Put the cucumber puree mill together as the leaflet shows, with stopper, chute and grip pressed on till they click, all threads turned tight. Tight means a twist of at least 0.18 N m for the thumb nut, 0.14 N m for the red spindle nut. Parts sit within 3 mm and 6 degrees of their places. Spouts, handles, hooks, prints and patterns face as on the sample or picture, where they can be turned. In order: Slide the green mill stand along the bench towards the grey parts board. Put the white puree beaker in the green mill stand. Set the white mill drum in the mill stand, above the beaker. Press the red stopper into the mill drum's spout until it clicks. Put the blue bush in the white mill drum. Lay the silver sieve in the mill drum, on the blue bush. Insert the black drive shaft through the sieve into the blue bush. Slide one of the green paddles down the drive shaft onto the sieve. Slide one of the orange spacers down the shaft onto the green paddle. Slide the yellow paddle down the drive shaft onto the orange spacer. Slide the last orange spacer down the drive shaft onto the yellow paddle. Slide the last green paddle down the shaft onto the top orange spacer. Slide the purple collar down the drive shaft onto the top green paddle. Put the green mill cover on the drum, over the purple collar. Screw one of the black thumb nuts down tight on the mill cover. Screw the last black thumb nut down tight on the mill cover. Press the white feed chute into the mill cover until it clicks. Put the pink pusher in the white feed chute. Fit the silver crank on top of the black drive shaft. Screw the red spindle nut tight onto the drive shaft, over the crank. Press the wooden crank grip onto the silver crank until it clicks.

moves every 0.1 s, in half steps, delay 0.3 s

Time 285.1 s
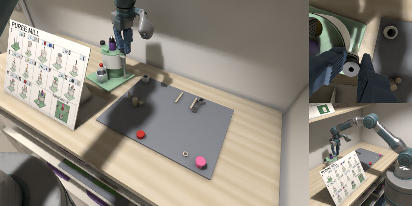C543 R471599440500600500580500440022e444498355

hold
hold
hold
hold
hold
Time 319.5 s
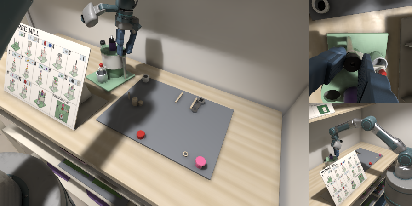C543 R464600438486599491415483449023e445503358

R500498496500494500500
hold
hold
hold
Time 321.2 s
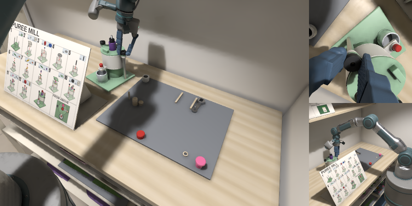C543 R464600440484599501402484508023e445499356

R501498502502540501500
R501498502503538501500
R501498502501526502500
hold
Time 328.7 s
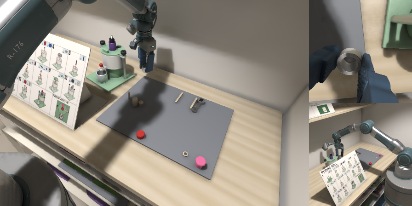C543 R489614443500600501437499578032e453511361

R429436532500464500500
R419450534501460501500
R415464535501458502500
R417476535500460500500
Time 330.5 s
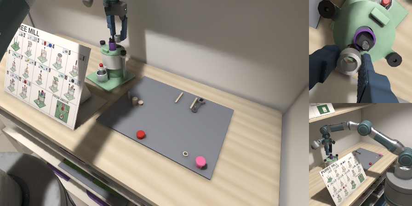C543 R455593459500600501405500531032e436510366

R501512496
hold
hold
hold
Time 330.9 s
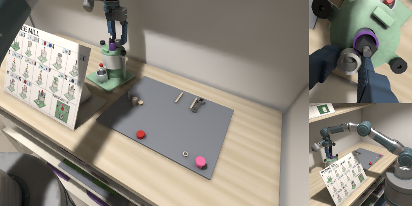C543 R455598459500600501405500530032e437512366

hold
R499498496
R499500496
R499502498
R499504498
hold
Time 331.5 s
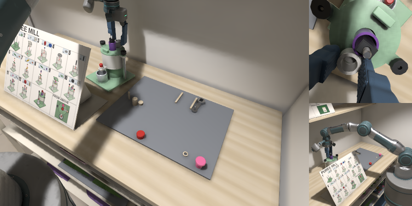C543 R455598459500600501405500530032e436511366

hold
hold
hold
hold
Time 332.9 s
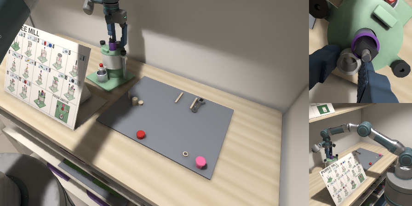C543 R455600459501600502405501530032e436513367

hold
R499532496
R499538496
R499542496
R499542496
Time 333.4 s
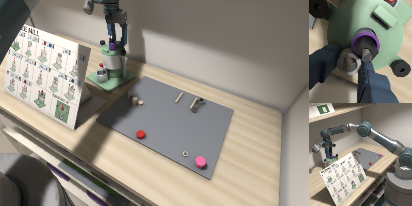C543 R455600459501600502405500530032e436513367

R498542494
hold
hold
R498534494
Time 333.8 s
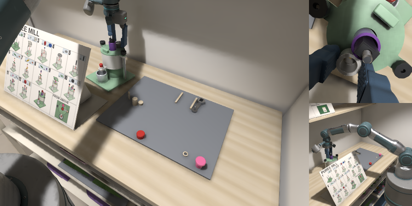C543 R455601459501600502405500530032e437514368

R498528494
R498518494
R498510494
R498502494
R498496494499500503510
R498496494499500503508
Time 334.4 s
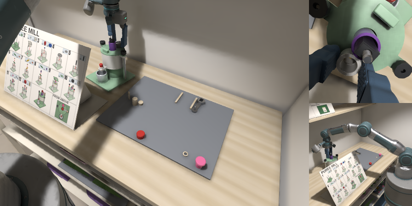C543 R455601459501600502405500530032e437513367

hold
hold
hold
hold
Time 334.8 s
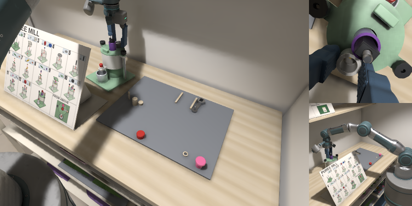C543 R455600459500600501405500530041e436512367

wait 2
R499486498
R497474499
R499454496
R500440494
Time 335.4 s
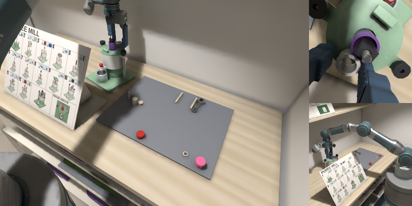C543 R455600459500600501405499530040e437512367

R508428485
R515434470
R531458448
R544488427501498502500
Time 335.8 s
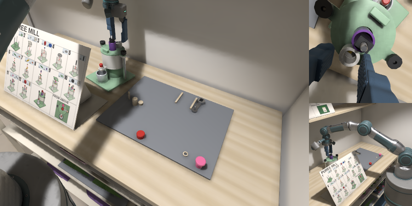C543 R455590459500600501405499530040e436508364

R552508414
R555518409
R555522409500498500500
R555524409
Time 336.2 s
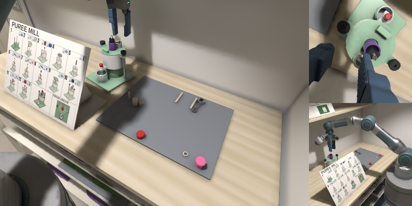C543 R462584447499600502404498529040e440495354

R556522407498498501500
R557522407
R555522407499500503500
R555522408
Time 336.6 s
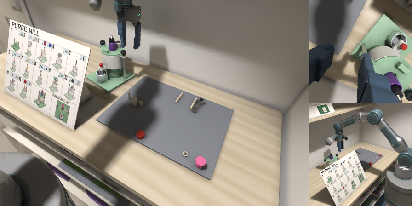C543 R474589428498600502404498528040e444485343

R556522407500498500500
R555522409
R555522409498498501500
R555522409498498501500
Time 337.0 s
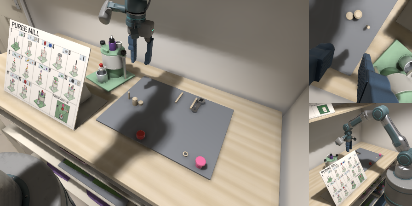C543 R486594409497600502404496527040e449480333

R556524409
R553522408500498500500
R553522408
R554522408498498501500
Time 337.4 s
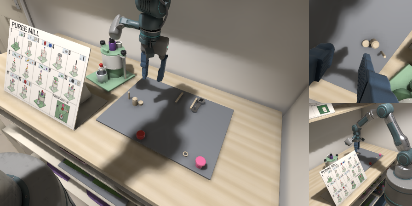C543 R498600390496600502403496526040e455478325

R554524410
R554524410
R554522409498500501500
R551522407498498501500
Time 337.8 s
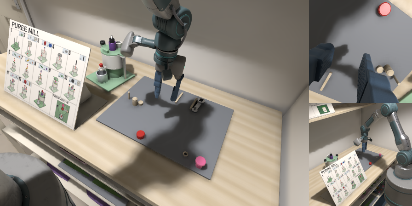C543 R510605370495600502403494524040e462477318

R554522408500498500500
R553522411500498500500
R551522412
R548524417
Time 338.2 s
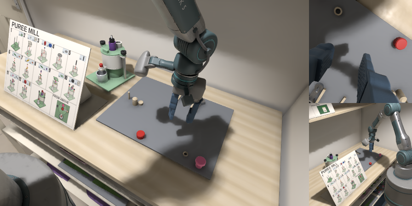C543 R522610351494600502403493523040e470479311

R541528434498498501500
R528534454
R512534478
R502528491
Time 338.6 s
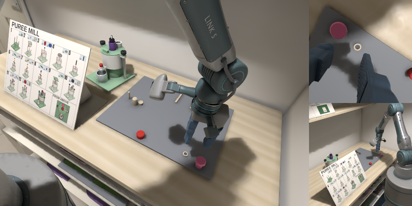C543 R533616333493600503403492522040e478482304

R498514499
hold
hold
hold
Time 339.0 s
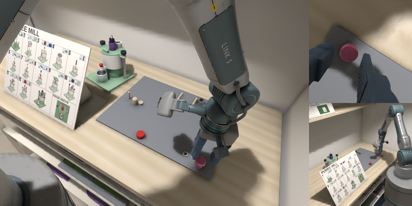C543 R536623328492600502403492522040e483486304

hold
hold
R494496502
hold
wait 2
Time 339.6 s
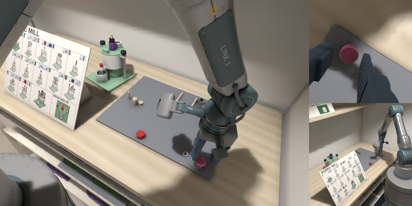C543 R536623329493600502403492522040e482486304

R498506499
R499514498
R499518498
R499518498
R499518498499500498500
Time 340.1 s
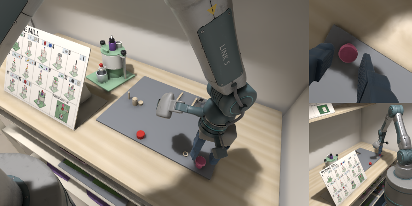C543 R535624329493600502403492522040e483486305

R499514498
R499506498
hold
hold
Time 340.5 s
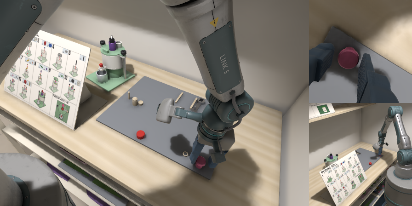C543 R536629328493600502403493522040e486489305

R498498501500500500488
hold
hold
hold
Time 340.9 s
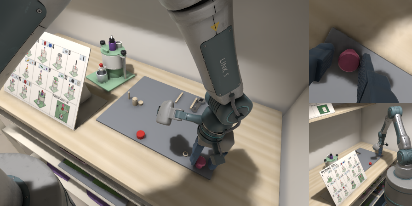C543 R536629328493600502403493522040e486489305

hold
hold
R498484499
R496472499
R494454502
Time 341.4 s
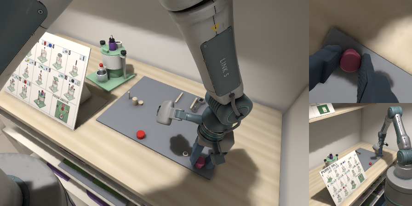C543 R536629328493600502403493522031e486489305

R491444507
R481436528
R465438552500502500500
R450450574
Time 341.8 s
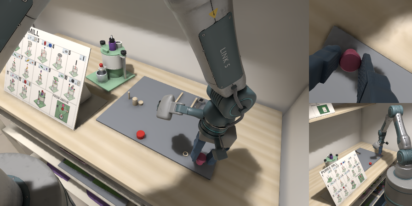C543 R536621329493600502403493522031e481484304

R444464587500502500500
R442472592
R442474592501502502500
R441472590
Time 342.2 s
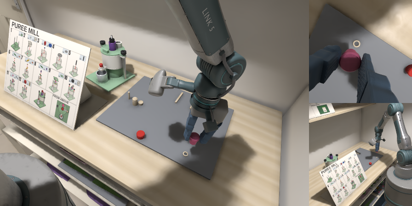C543 R527611343494600501403493523031e472479309

R440472591502502501500
R440472592
R441472592
R441474592502502499500
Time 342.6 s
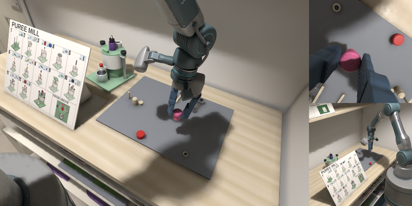C543 R515606363493600501403493524031e464477316

R441474592
R441472590501502502500
R441472591
R442474591503502501500
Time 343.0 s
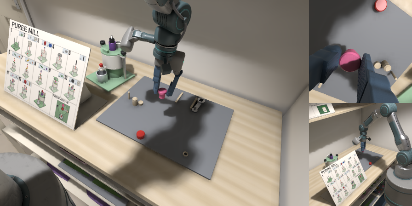C543 R502600383494600501404494526031e457478324

R440472592
R440472590
R442472590503502501500
R442474590
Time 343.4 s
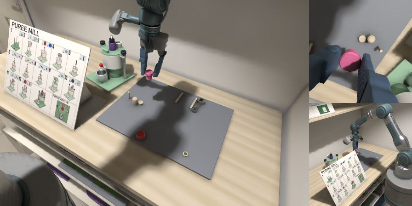C543 R490595403493600501404493527031e451480332

R443472590
R443472591
R443472591501502502500
R443474591
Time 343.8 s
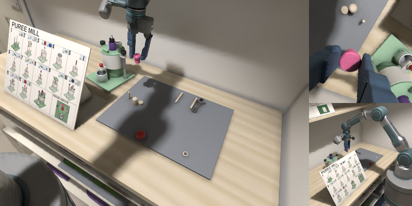C543 R478589423493600502404493528031e447485341

R443474589502502499500
R443472588502502499500
R446474583503502501500
R455492568
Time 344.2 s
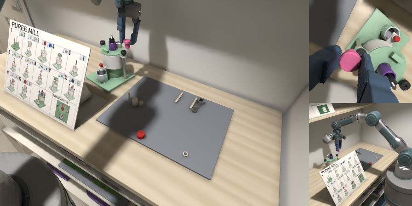C543 R466584443493600501405493529031e442495353

R469508548
R484520526
R495522508
R499514498
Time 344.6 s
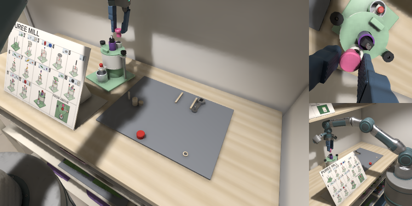C543 R456583458493600502405493530031e439508364

hold
hold
hold
hold
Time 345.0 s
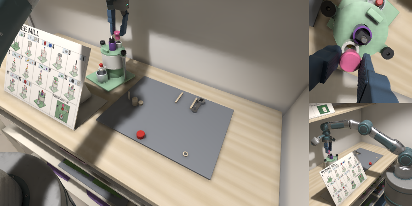C543 R455586459492600502405492530031e438510365

hold
R503496492
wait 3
R500504496
R500510496
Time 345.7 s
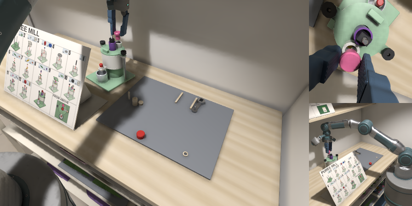C543 R455586459492600502405492530031e439509365

R500514496
R501512497
R500506496
R500500496
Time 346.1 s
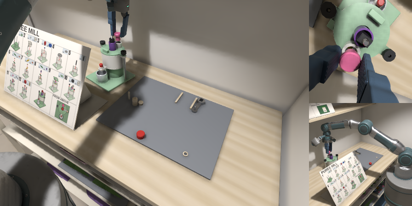C543 R455588459492600502405492530031e439509365

hold
hold
R501498497
R501502497
R500506496
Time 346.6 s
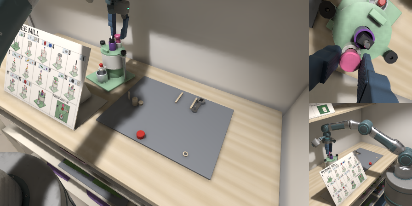C543 R455590459492600502405492530031e439510365

R499506496
R500506496
R501502497
hold
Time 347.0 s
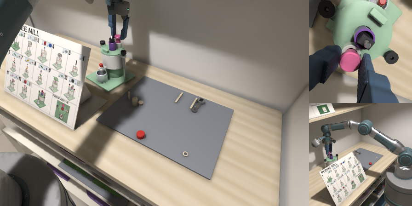C543 R455591459493600502405492530031e439510365

hold
hold
R500504496
R500512496
R500516496
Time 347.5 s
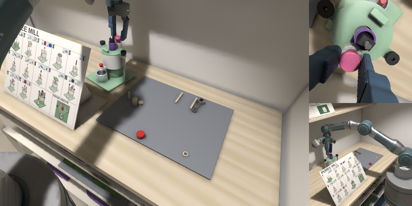C543 R455591459492600502405492530031e439510365

R499514496500502500508
R499508496
hold
R500500496
